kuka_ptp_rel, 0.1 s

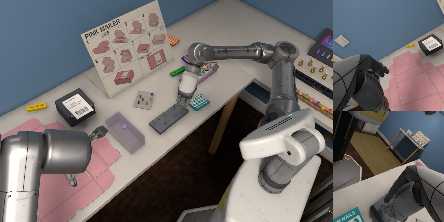R joints 38 86 -30 123 129 -71 -63, 454 -301 48, 1 10 -99, -24 97 10, 0, tips 17 41 134, 18 58 135, 7 47 73, -11 44 64. L joints 98 88 -55 109 -86 91 -134, 509 281 334, 0 0 -100, -100 0 0, 104, tips 9 10 133, 25 -112 135, 6 -113 135, -11 -113 131. Torso joints 519. Camera 143 417 977, 30 -54 -78, -82 -56 7

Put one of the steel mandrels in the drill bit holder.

R: PTP_REL {A1 0.59, A2 0.35, A3 0.53, A4 -0.03, A5 0.78, A6 -0.53, A7 0.44}
R: SET_ring({ring_x 0.0, ring_y 0.3, ring_z 1.2})
